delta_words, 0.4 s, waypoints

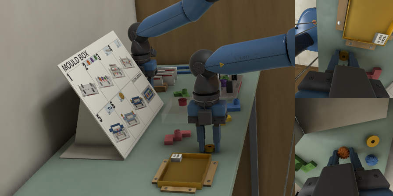R -64 551 1663, 0 100 0, -96 0 28, 34. L 108 550 1176, 0 100 0, -96 0 28, 29. Base. Camera 565, -3 32 95, 99 10 0

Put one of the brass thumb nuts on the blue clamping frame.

R right 8 up 23 near 3 cw 1 close 3 L left 2 up 23 near 6 tipaway 0 close 3
